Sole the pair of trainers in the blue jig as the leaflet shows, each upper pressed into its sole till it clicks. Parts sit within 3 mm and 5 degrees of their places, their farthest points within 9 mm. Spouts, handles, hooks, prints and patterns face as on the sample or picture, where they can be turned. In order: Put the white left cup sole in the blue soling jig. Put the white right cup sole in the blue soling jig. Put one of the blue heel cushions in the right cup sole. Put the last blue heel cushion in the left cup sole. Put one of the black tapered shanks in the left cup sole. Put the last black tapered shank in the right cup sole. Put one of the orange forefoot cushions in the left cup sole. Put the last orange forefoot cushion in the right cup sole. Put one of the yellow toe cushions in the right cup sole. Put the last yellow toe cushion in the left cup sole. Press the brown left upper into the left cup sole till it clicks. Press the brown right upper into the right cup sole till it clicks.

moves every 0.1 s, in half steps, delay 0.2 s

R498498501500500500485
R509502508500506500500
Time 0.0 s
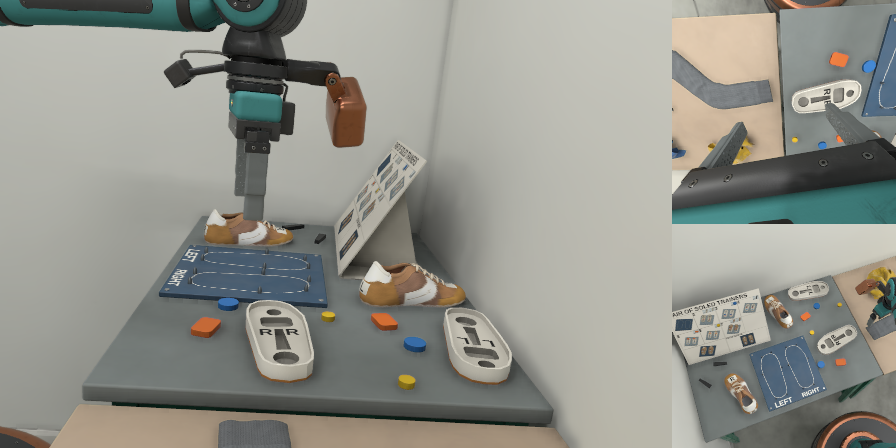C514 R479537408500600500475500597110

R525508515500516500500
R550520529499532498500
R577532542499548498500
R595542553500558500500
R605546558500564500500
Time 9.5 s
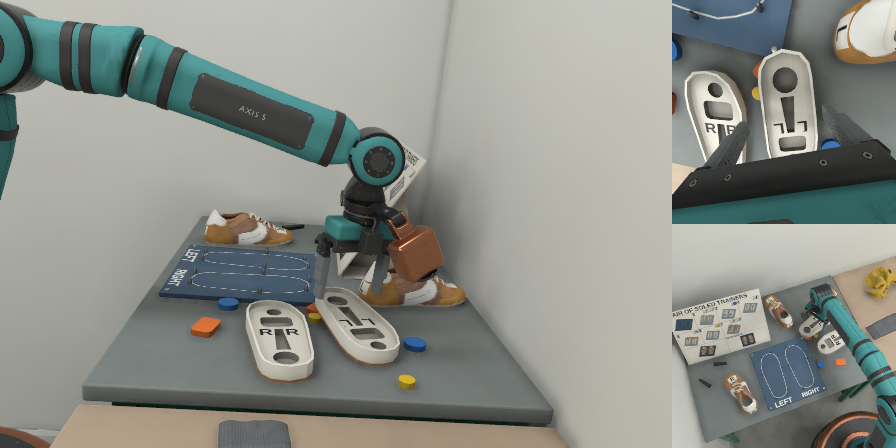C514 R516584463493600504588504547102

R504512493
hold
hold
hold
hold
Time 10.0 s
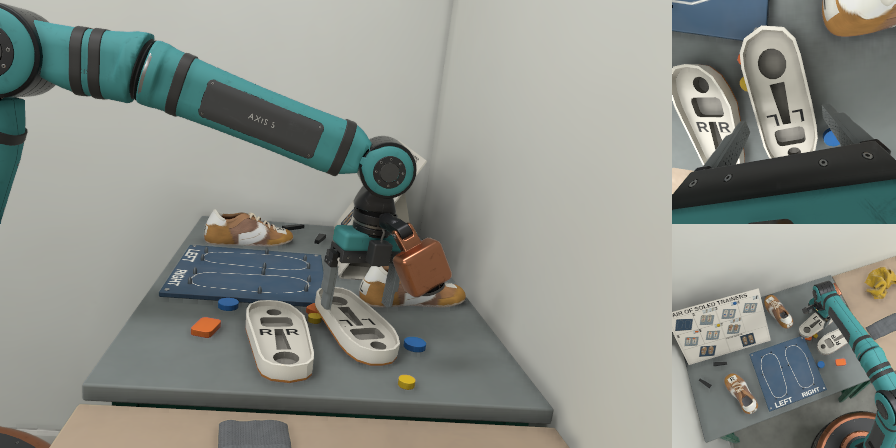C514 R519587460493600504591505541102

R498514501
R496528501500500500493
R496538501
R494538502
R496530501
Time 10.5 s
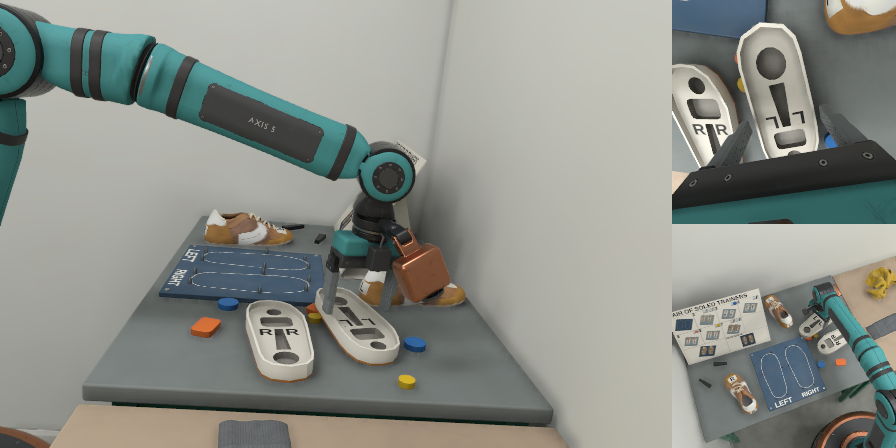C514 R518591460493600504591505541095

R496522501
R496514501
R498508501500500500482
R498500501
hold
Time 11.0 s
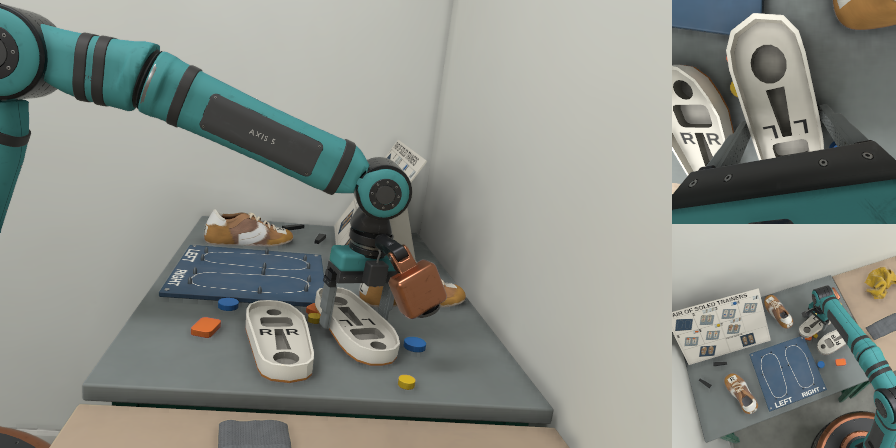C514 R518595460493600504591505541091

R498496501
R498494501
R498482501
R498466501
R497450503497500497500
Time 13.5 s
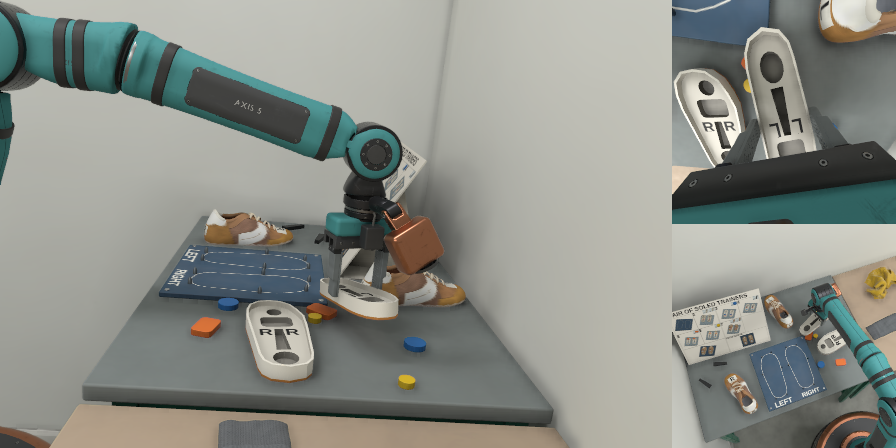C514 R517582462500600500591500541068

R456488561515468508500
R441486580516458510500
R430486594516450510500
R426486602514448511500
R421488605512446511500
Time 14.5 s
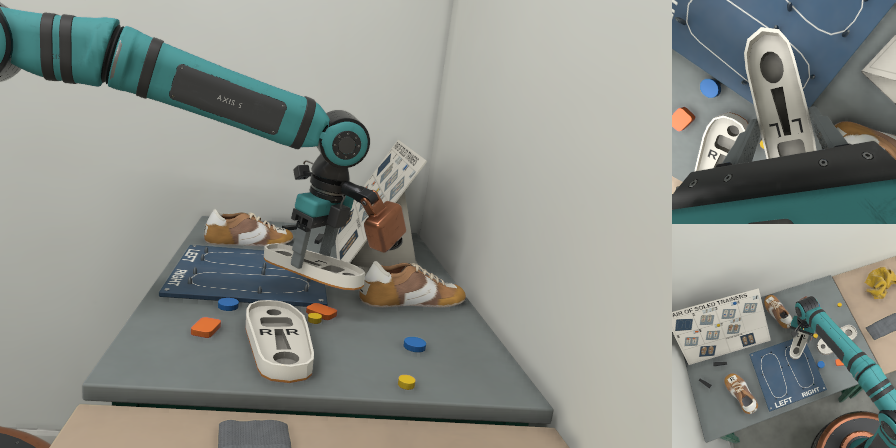C514 R494579494485598510554500584068

R415502613501446502500
R414504616500446500500
R414508616500446500500
R416512611500448500500
R427514597500454500500
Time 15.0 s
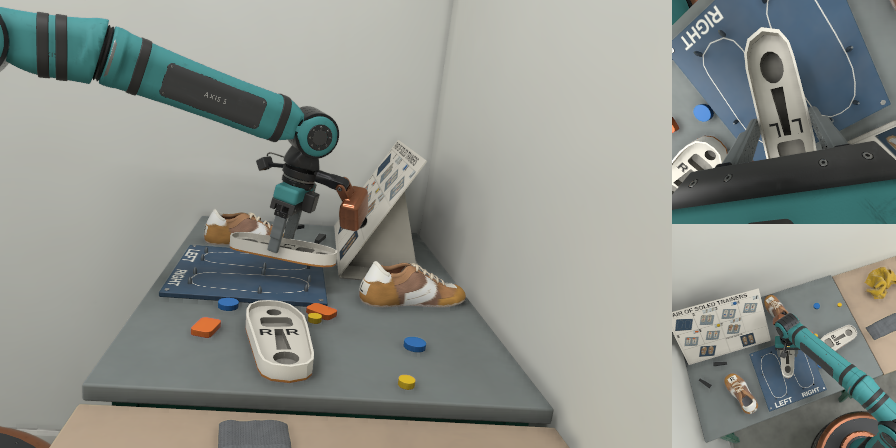C514 R478581516482598503520501598068

R439514581502462501500
R455514559502472501500
R470514540502482501500
R482512522500490500500
R490510509
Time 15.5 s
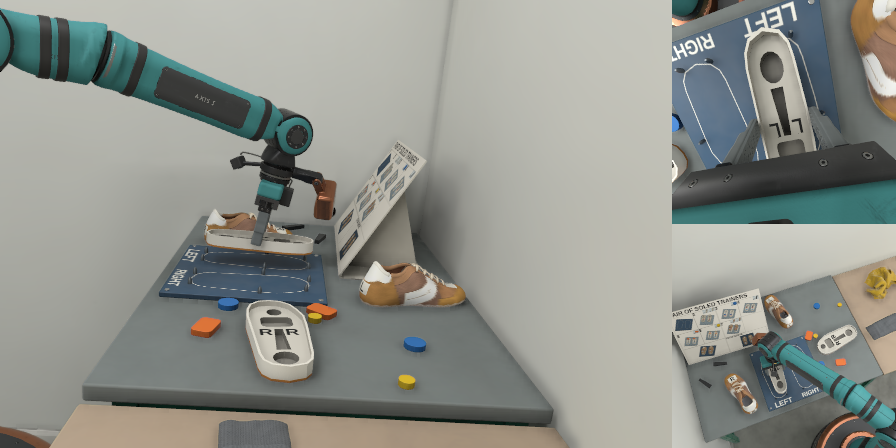C514 R466584532481598499494500600068

R496506501
hold
hold
hold
hold
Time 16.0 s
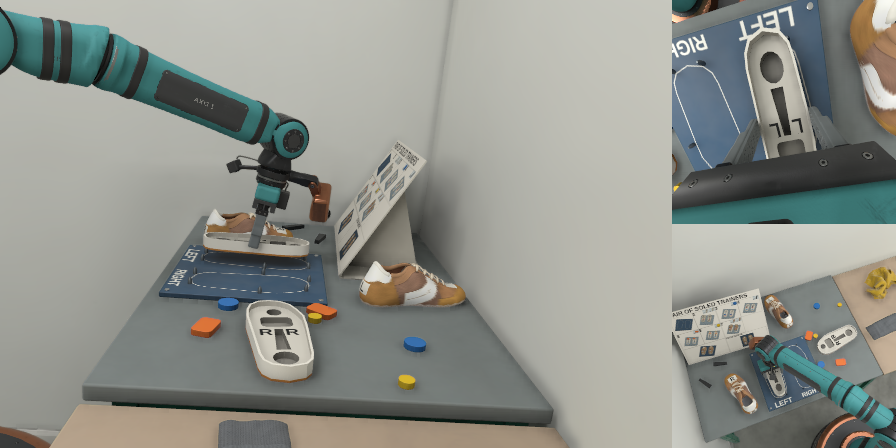C514 R466586532481598498493500600068

hold
hold
R499496496
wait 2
R499504498
R499512498
R499522498
R499526498
R499524498
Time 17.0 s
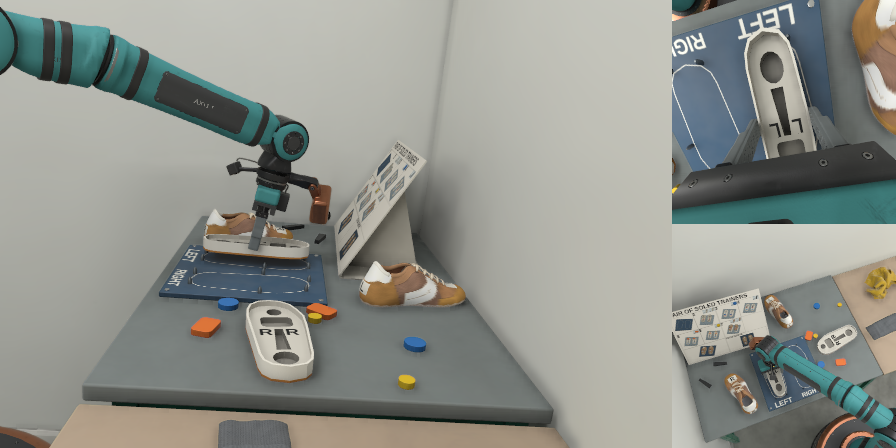C514 R466589532481598498493501600068

R499518498
hold
hold
hold
R498498499502500499529
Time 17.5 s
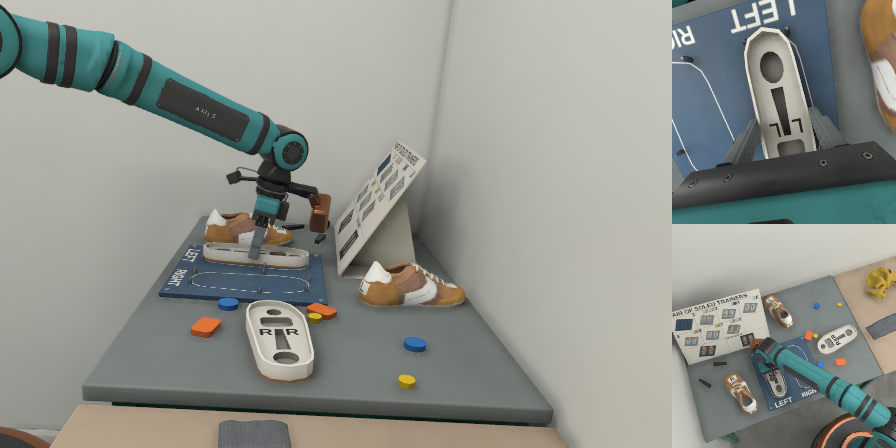C514 R466592532481598498493500600068

R498496499
R498494499
R499488496500500500500
R499470496
R501448489500496500505
R506424465500484500500
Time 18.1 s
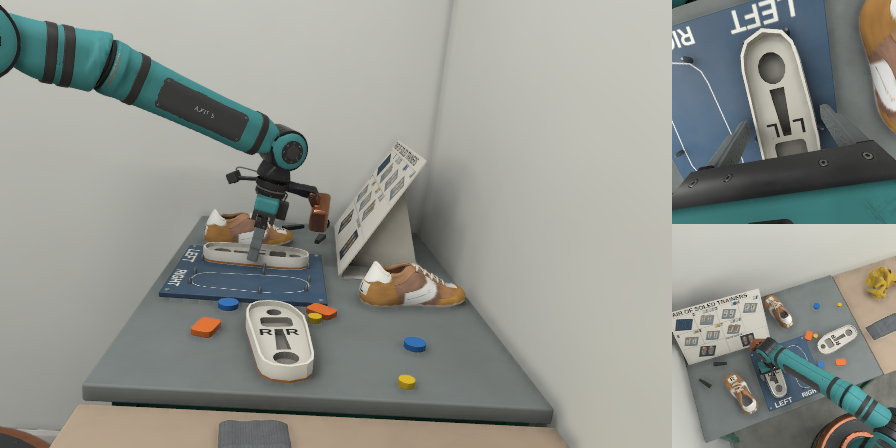C514 R466590532481598499493500600097

R514414435500466500500
R523428401499450498500
R528452379501436498500
R533476365501430496500
R533494361502426493500
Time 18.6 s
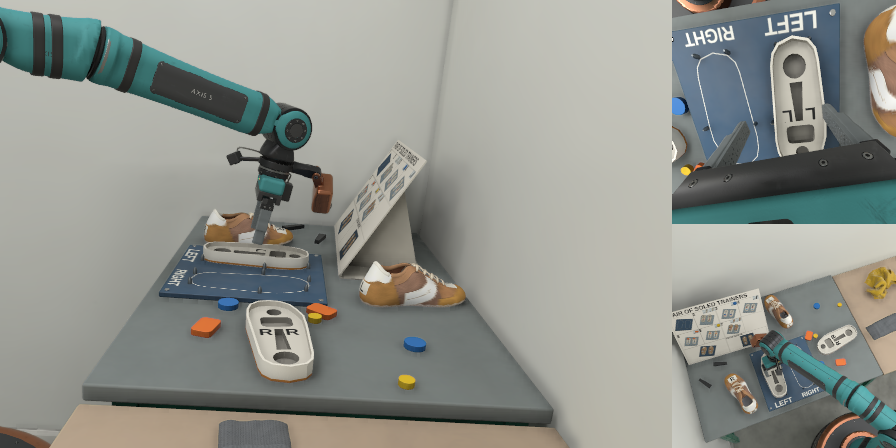C514 R468578522482598496475500597102

R533502361504426493500
R533508361505426490500
R536510362508426491500
R536512362508424491500
R536512362510424491500
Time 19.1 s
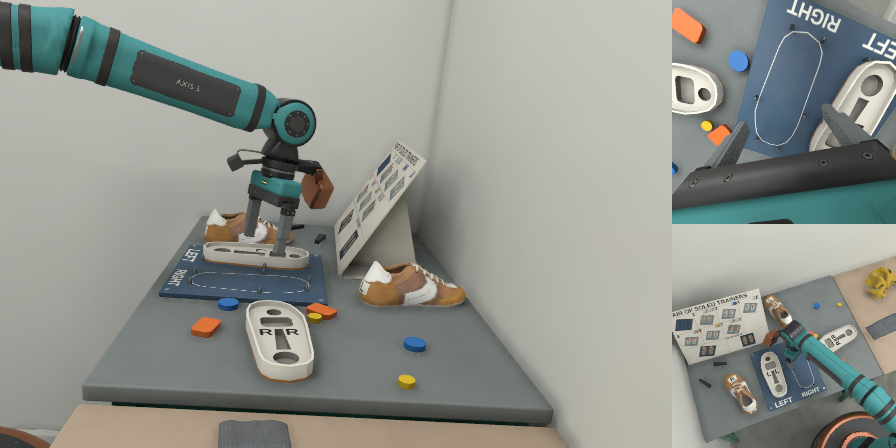C514 R475577496490599492432499573102

R534512362510424493500
R532512363510426493500
R533514365509426495500
R533516365507426496500
R532518369506428498500
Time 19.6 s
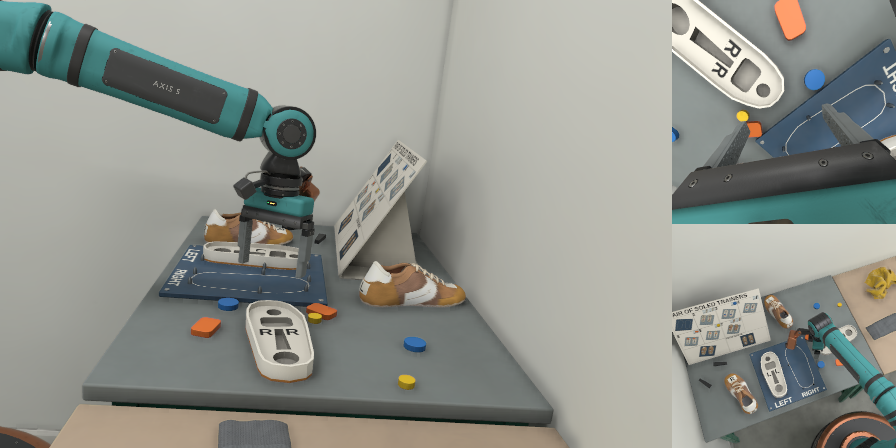C514 R483580466499600497403499525102

R528522383504436499500
R521524402502446499500
R514526429500462500500
R509524453500474500500
R503520476
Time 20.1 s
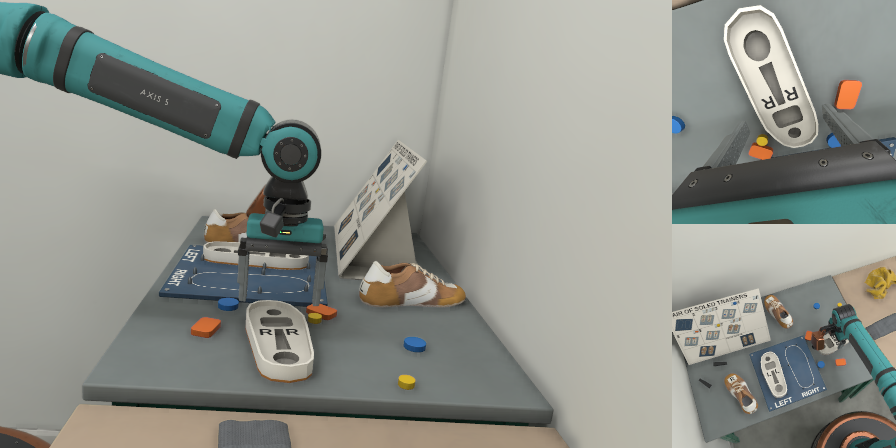C514 R488584446500600500401500486102

R501516489
hold
hold
hold
hold
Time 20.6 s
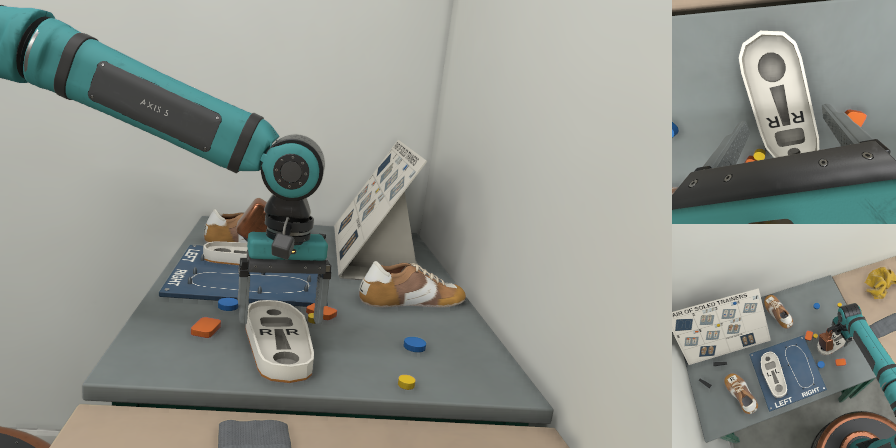C514 R489588441500600500402500478102

hold
hold
R499498502
R497498503
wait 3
R499512502
R499528502500500500493
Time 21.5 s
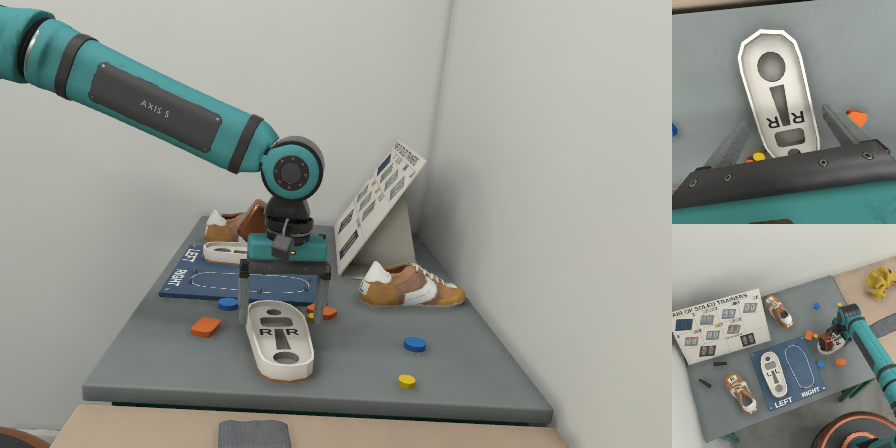C514 R489588441500600500402500478102

R499538502
R498540501
R498532501
R498524501
R498514501
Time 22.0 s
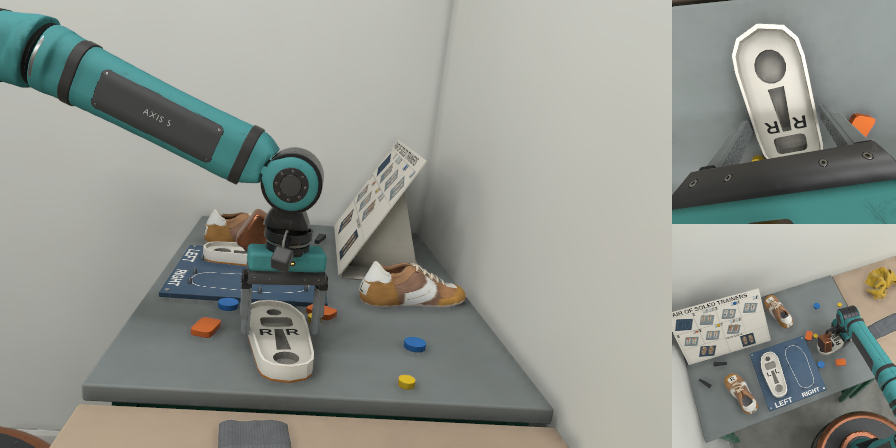C514 R489595442500600500402500478095

R498506501499500498472
R498500501
hold
hold
R498496501
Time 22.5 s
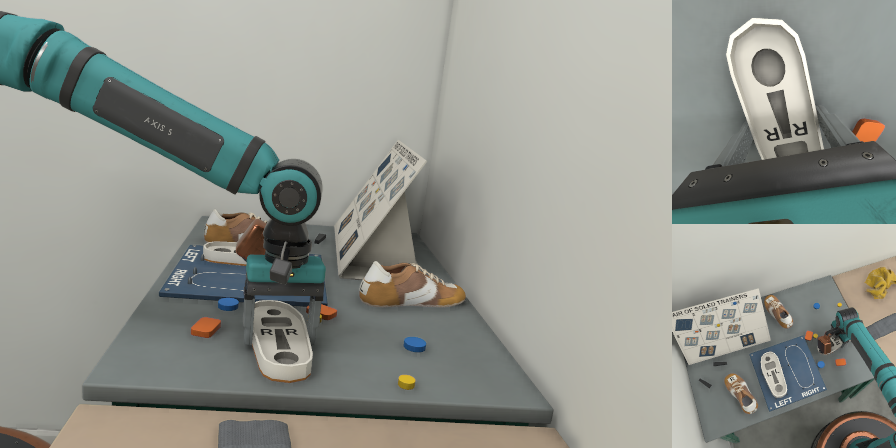C514 R489597442500600500402500478073

hold
R498492501
R495476506500504500500
R493456512500510500500
R483444541500534500500
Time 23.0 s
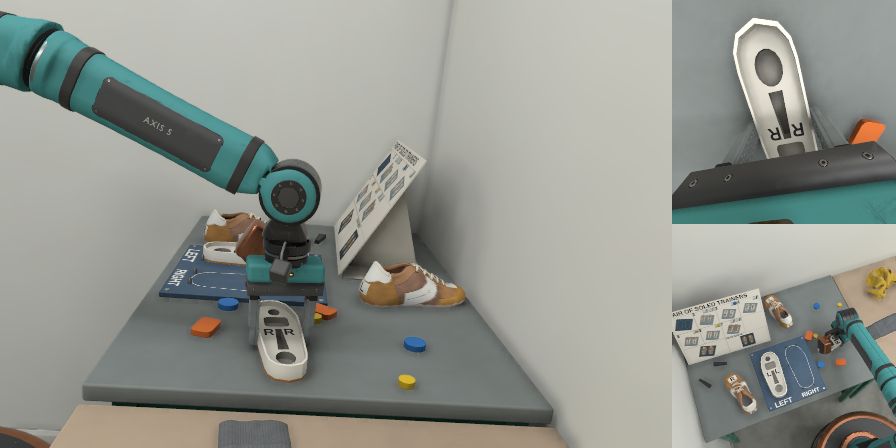C514 R489597442500600500402500478068

R474442566500558500500
R464454590500576500500
R461468601500586500500
R458482604500590500500
R459490606502592499500
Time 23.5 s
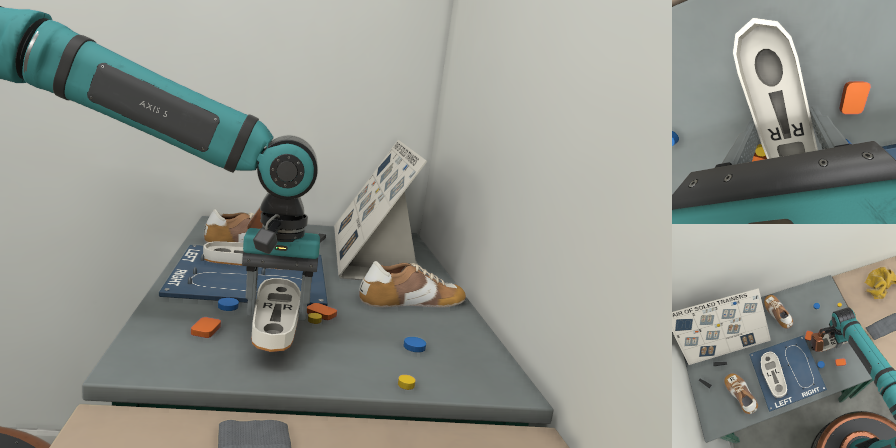C514 R485587454500600500401500515068

R459494606502592499500
R459494606502592499500
R459494606502592499500
R459494606502592499500
R458496604502590499500
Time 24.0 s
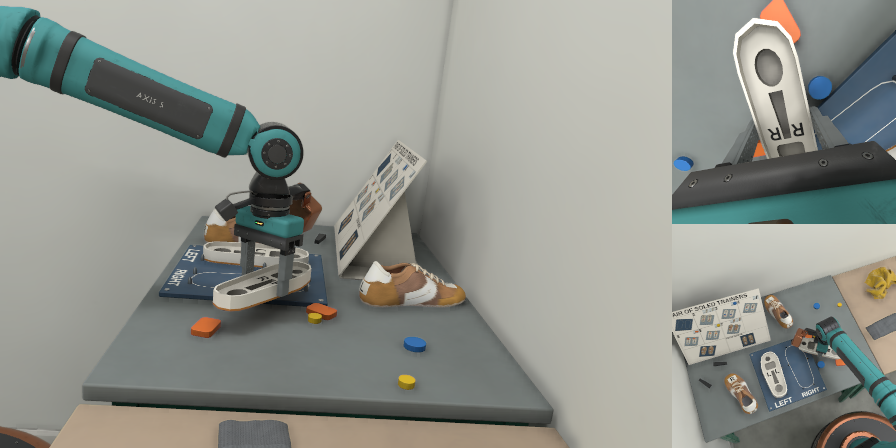C514 R477586475500600500429500570068

R461498601500588500500
R464500590500578500500
R470502574500564500500
R477504555502548499500
R484506536502534499500
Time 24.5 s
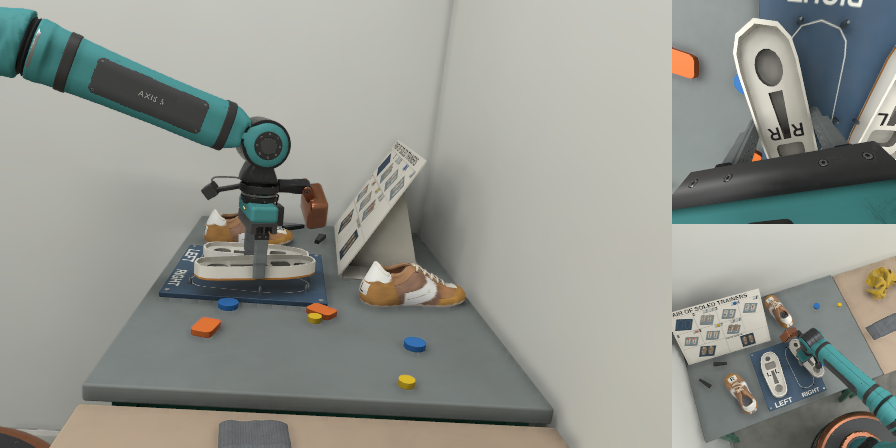C514 R470586494500600499478501598068

R490508522
R495508510
hold
hold
hold
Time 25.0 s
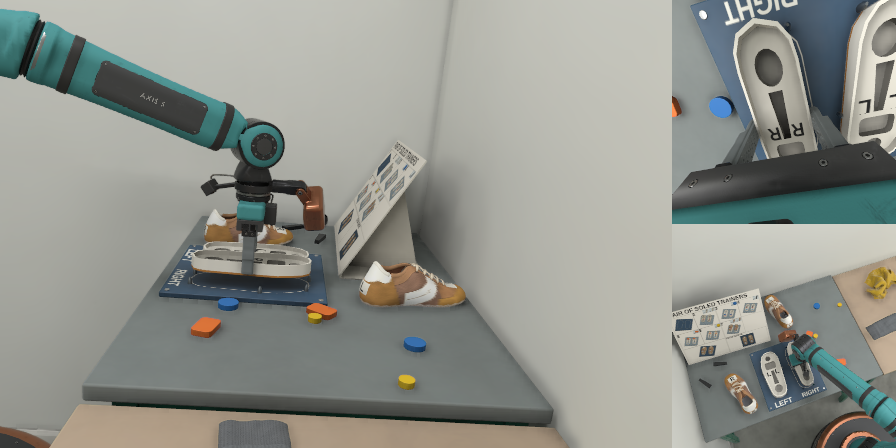C514 R468588499500600500493500600068

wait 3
R499496498
hold
hold
R498504499500502500500
R498514499
R498522499
R498526499
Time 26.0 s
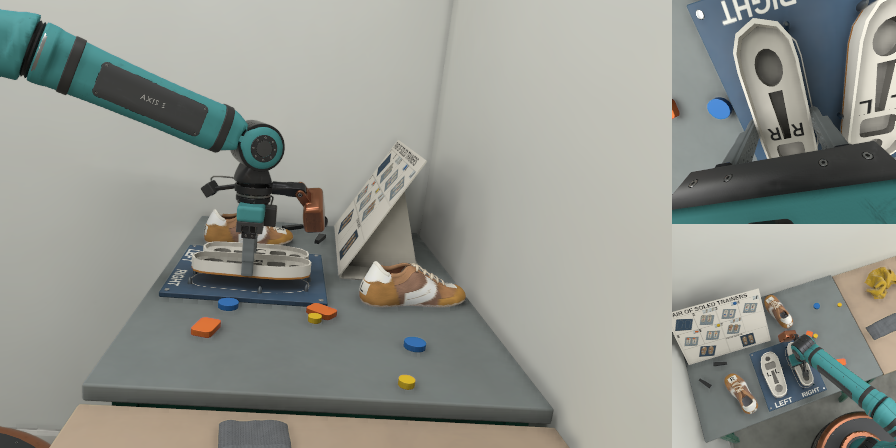C514 R468590499500600500493500600068

R498524499
R499518498
R499510498
hold
hold
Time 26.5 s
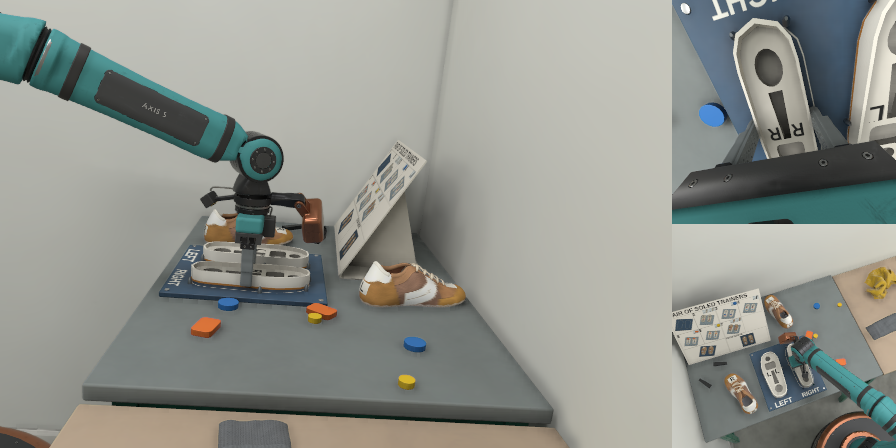C514 R468594499500600500493500600068

R498498501500500500529
hold
R498496501
R498490499
R499470498
R505452494500498500500
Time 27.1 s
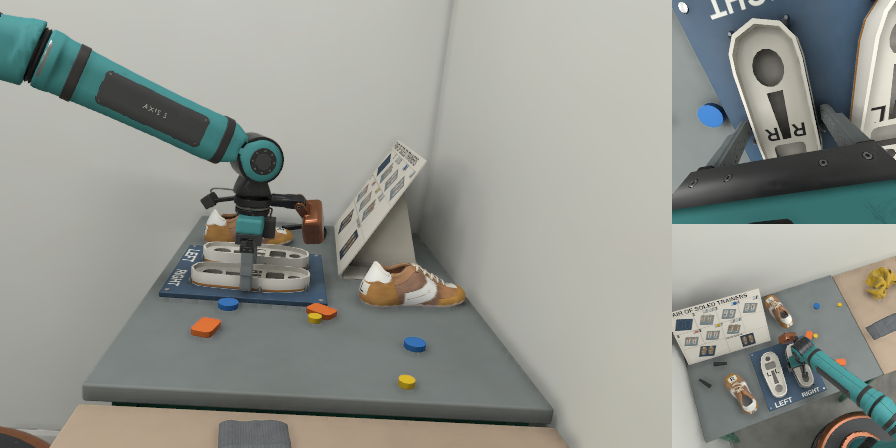C514 R468594499500600500493500600097

R532440476500490500500
R566442455500480500460
R598456435500472500460
R616472426500466500463
R622486420500464500500
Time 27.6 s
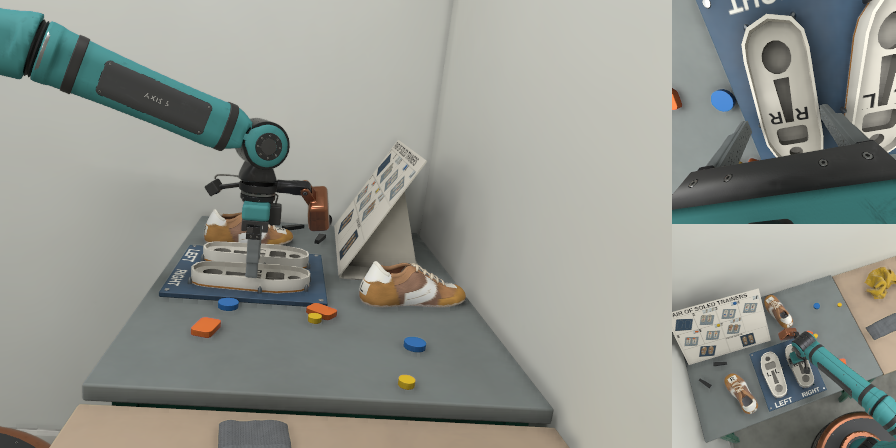C514 R474585495500600500487500599076

R623494417499462498500
R625500417499462498500
R625502417499462498500
R625504417499464498500
R625506417500464500500
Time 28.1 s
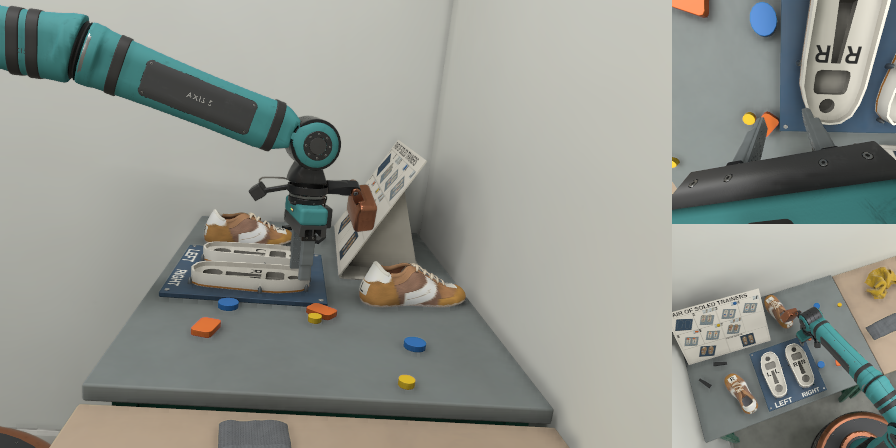C514 R501583478500600500461500592050

R625508417500464500500
R625510417500462500500
R621512418499462498500
R616514421499464498500
R603518432499470498500
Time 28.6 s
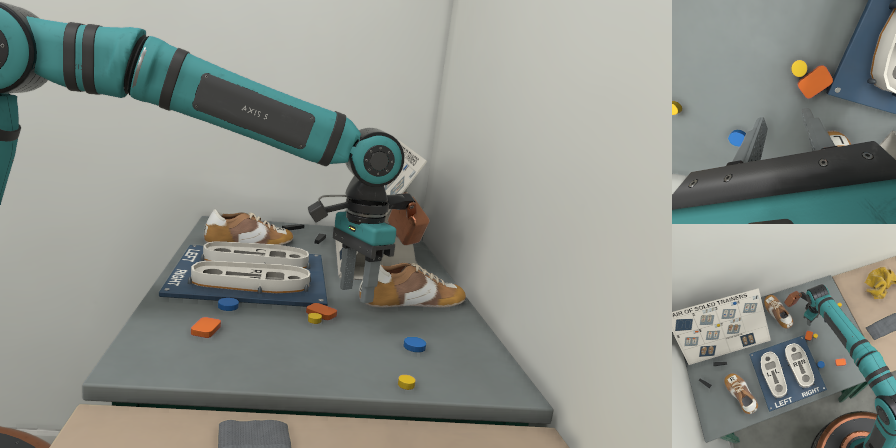C514 R523585464499600501441499581050

R584520446498476499500
R557522462498482499500
R535522477
R517520489
R507514494500498500500
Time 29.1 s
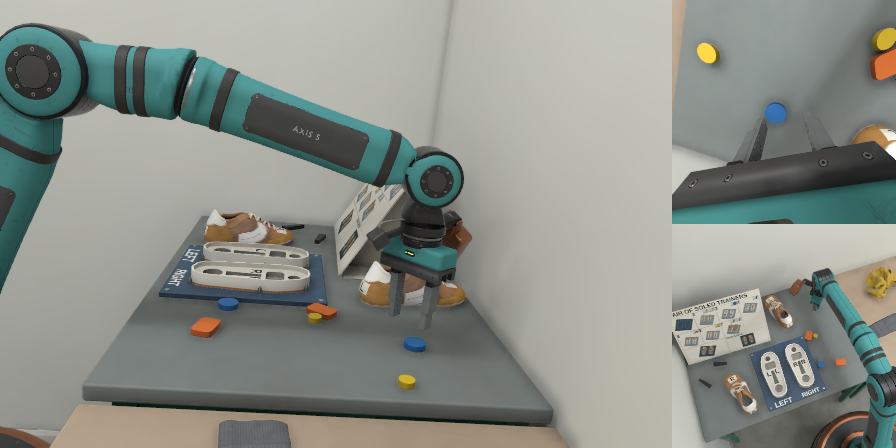C514 R542590452500600500427500568050

R501508498
hold
hold
hold
hold
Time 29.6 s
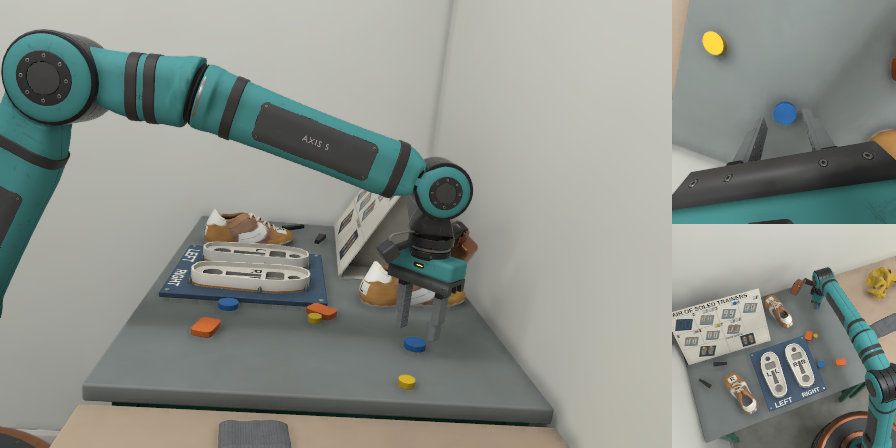C514 R543592451500600500426500567050

hold
R499498502
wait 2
R499510502
R499522502
R499528502
R496524501
R496514501
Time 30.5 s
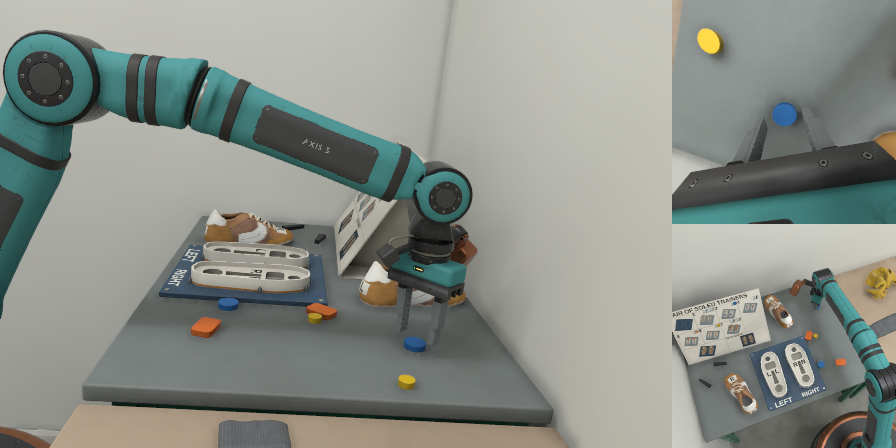C514 R543595451500600500426500567050

R498504501499500498460
R498500501499500498460
R498496501500500500460
R498496501500500500490
R498492501500500500490
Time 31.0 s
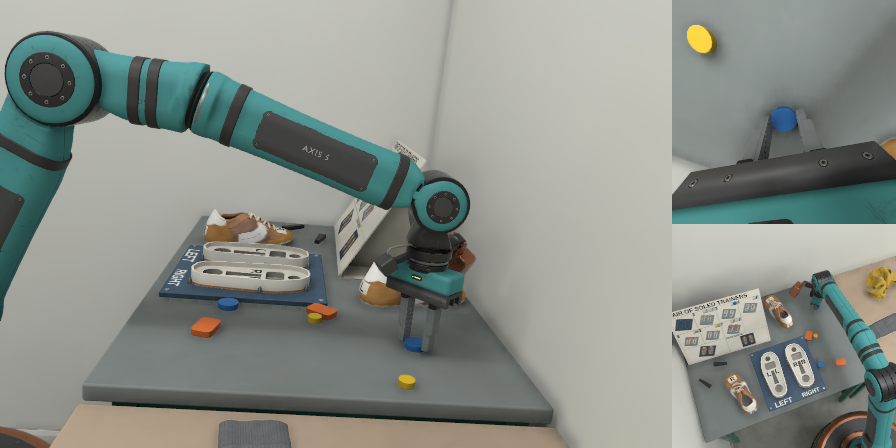C514 R543597451500600500426500567033

R493476504500498500490
R482456510
R451442525500494500500
R418440541500490500500
R389448556500486500500
R373460565500482500500
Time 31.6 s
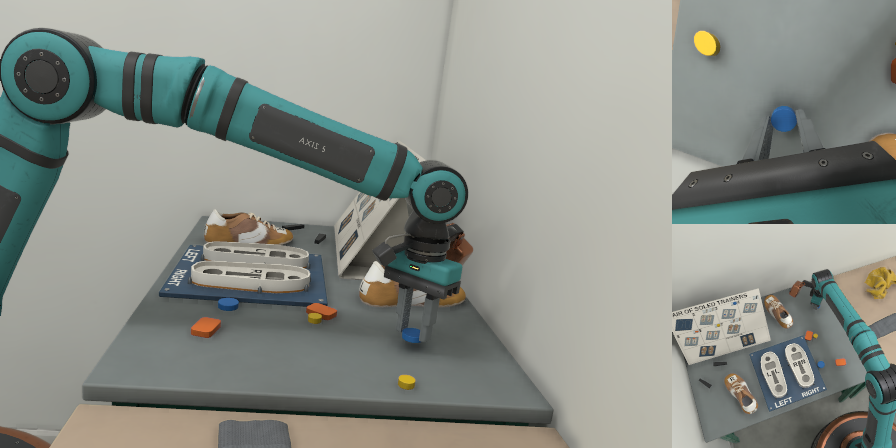C514 R539591453500600500425500566033

R368472567500482500500
R366478567500482500500
R364482568500482500500
R362484569501482502500
R362488569502482501500
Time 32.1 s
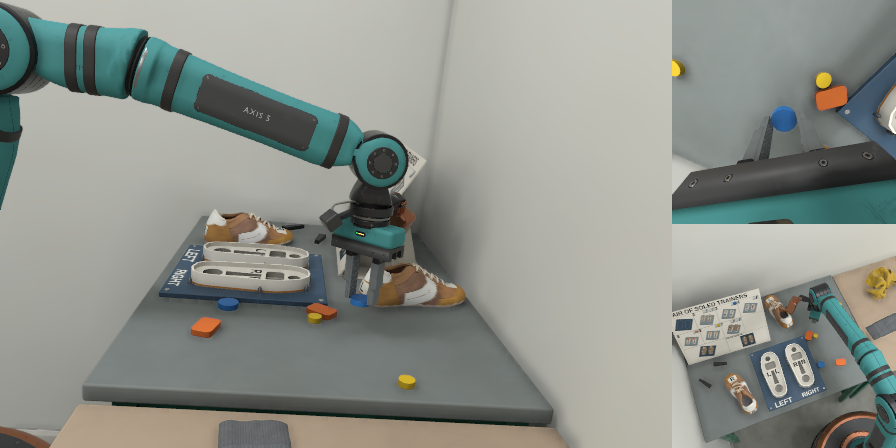C514 R512584467501600499417501556033

R364490568502482501500
R364492570502482501500
R364492570500482500500
R364494568500482500500
R364496568500482500500
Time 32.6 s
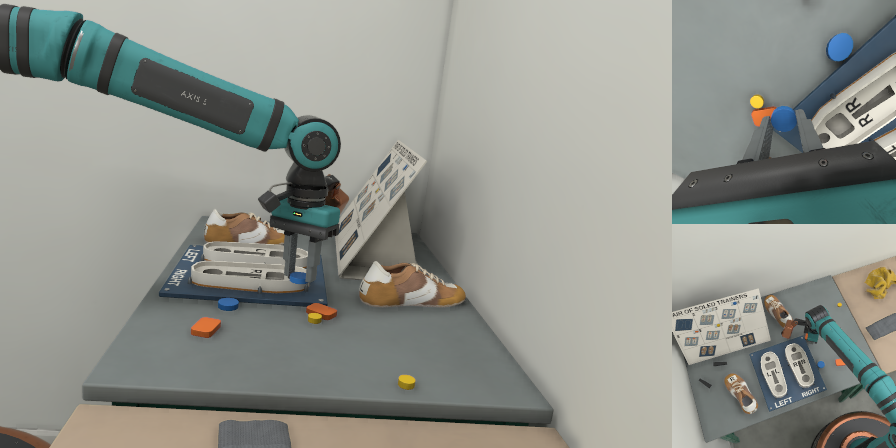C514 R488583479500600500411500546033

R365500565501482502500
R371504564501482502500
R386510557502484501500
R406514547502488501500
R434518532502492501500
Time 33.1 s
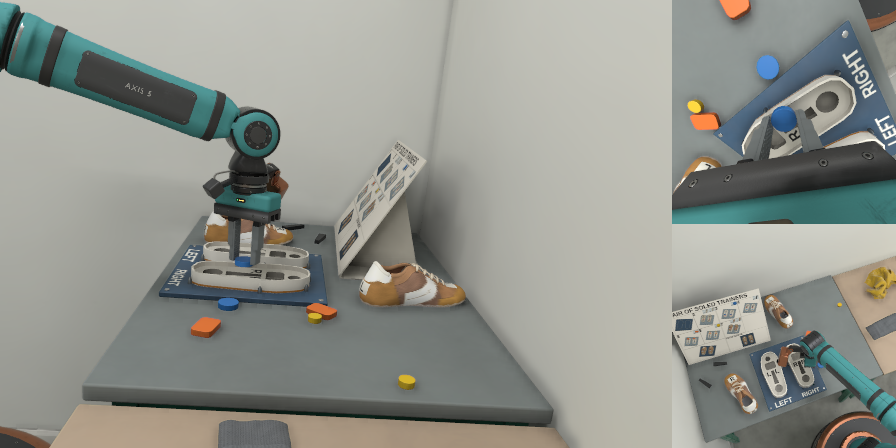C514 R460583493501600499406501534033

R458520521
R476520511
R489514503500498500500
R494508500
hold
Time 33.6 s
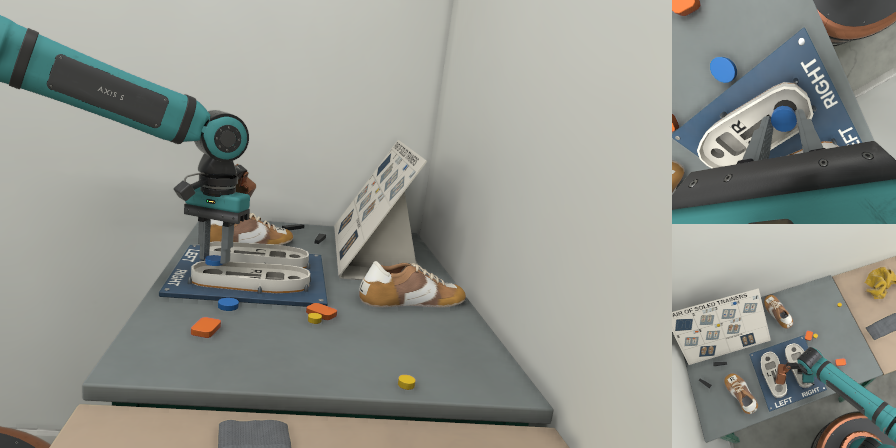C514 R451587498500600500405500530033

hold
hold
hold
hold
hold
R499498498
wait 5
R499504498
R501512496
R501518496
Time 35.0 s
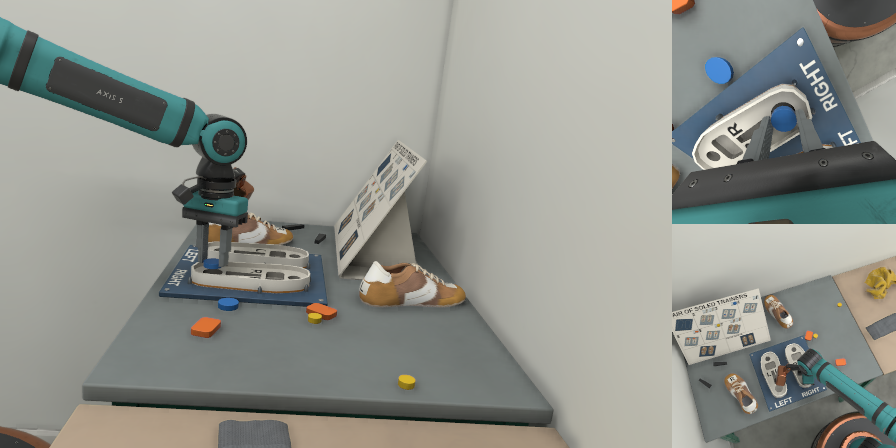C514 R451588497500600500405500530033

R499518498
R499516498
R498512499
R498508499
hold
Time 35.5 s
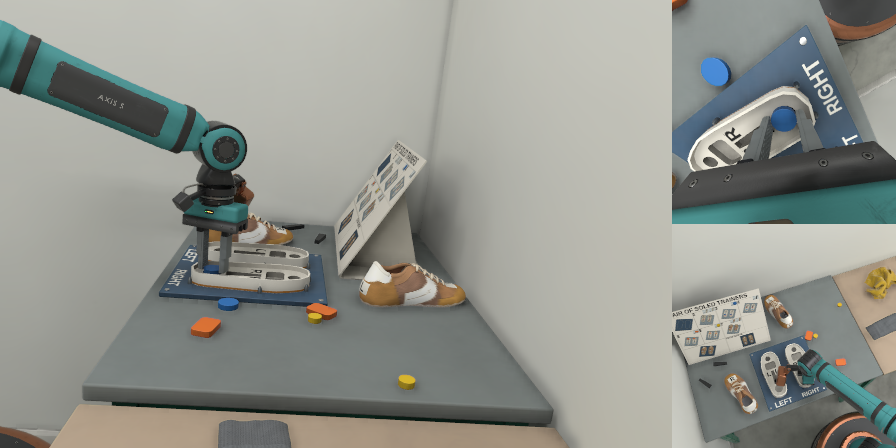C514 R452591497500600500405500530033

hold
hold
hold
R499498498500500500510
R499498498500500500507
R499494498
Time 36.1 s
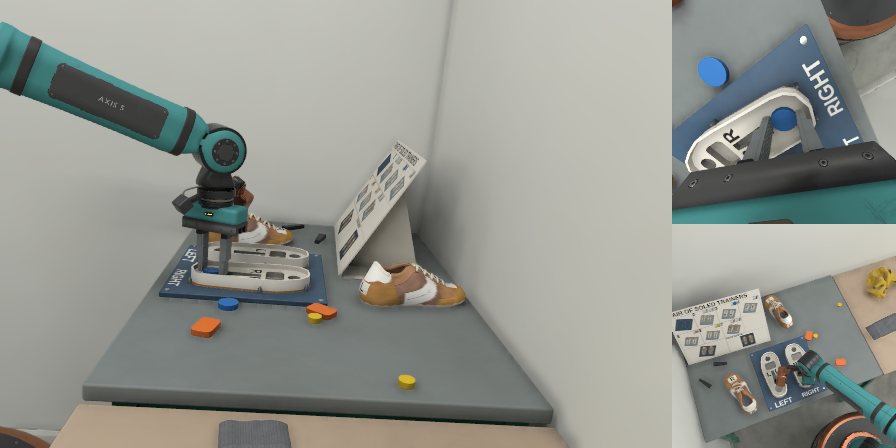C514 R452592497500600500405500530043

R499490498
R499470498
R503452491500496500509
R516446462500484500500
R533454430500470500500
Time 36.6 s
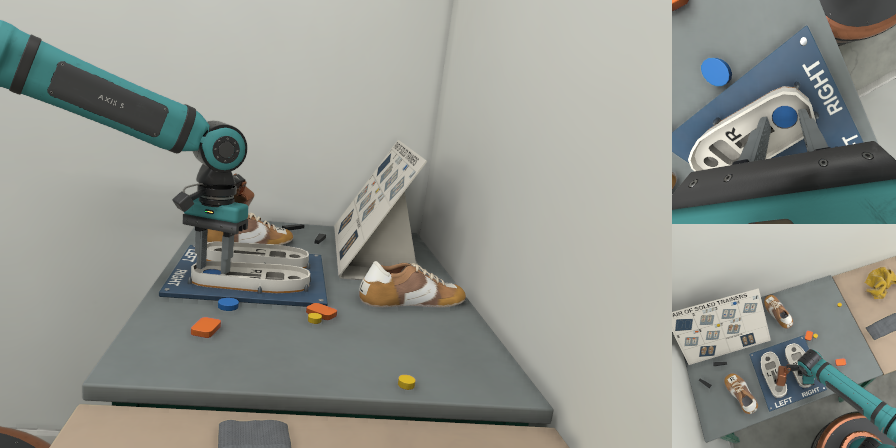C514 R452589497500600500404500529041

R544476403500458500500
R551498393500454500500
R548520402500456500500
R540532417498464499500
R526536442498474499500
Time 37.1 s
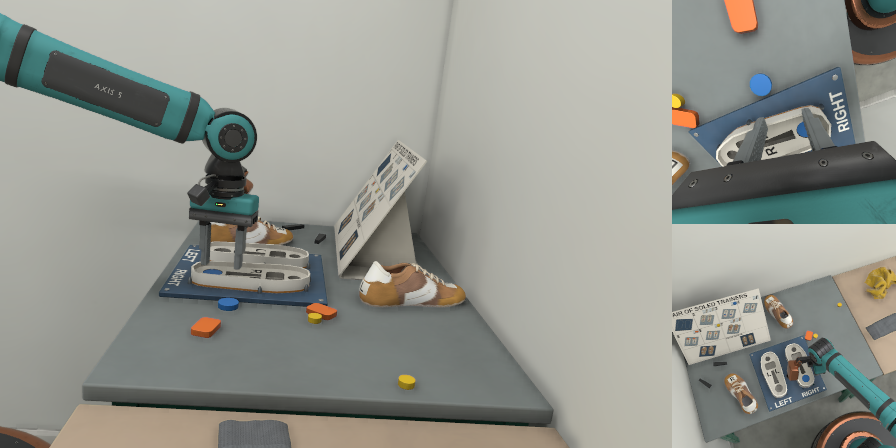C514 R460585481500600501400500505049

R514534464
R507528483
R502520493
hold
hold
